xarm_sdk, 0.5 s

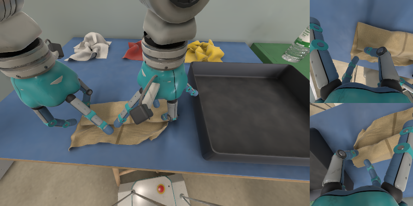R 303 -47 57, -1 0 -100, 95 30 -1, 22, tips 0 -18 123, 96 0 108, 0 18 123, -95 0 110. L 321 138 52, 0 0 -100, 80 -60 0, 22, tips 0 18 123, 96 0 108, 0 -18 123, -95 0 110. Base. Head -9 52. Camera 151 -11 278, 61 -9 -79, -15 -99 0
right.set_servo_cartesian([302.8, -47.1, 56.7, -179.6, -0.1, 107.7])
right.set_gripper_position(151)
right.move_thumb(0.0, -18.2, 123.2)
right.move_index(96.4, 0.0, 108.3)
right.move_middle(0.0, 17.6, 122.9)
right.move_ring(-94.9, 0.0, 109.8)
left.set_servo_cartesian([320.8, 138.3, 51.8, 180.0, 0.1, 53.1])
left.set_gripper_position(150)
left.move_thumb(0.0, 17.6, 122.9)
left.move_index(96.1, 0.0, 108.4)
left.move_middle(0.0, -18.0, 123.3)
left.move_ring(-94.9, 0.0, 109.8)
base.move(0.0, 0.0, 0.0)
head.move(-8.6, 51.7)

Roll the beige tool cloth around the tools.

right.set_servo_cartesian([300.1, -58.6, 37.5, -179.6, -0.1, 112.8])
right.move_thumb(0.0, -18.8, 122.5)
right.move_index(96.0, 0.0, 108.8)
right.move_middle(0.0, 18.4, 122.7)
right.move_ring(-96.9, 0.0, 107.8)
left.set_servo_cartesian([319.2, 138.9, 32.3, 180.1, 0.3, 47.9])
left.set_gripper_position(153)
left.move_thumb(0.0, 18.3, 122.9)
left.move_index(96.2, 0.0, 108.3)
left.move_middle(0.0, -18.3, 122.7)
left.move_ring(-96.7, 0.0, 108.1)
base.move(0.1, 0.0, 0.0)
